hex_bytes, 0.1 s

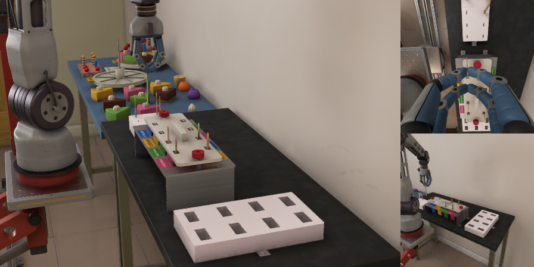R -156 424 1705, 0 100 1, 95 0 30, 0, tips 18 -5 145, 18 7 146, -18 5 145, -18 -4 145. Camera 698, 0 35 94, 100 1 0

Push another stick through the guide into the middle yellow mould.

6DA8007FB800800800FEC800800800800800800800800800800800800
